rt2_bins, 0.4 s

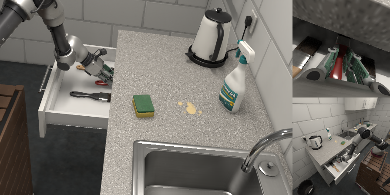R 728 435 183, 77 7 -64, 8 -100 -1, 22. Camera 734 -918 1186, 9 78 -62, 99 0 14

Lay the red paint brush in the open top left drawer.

0 128 128 120 128 128 128 255
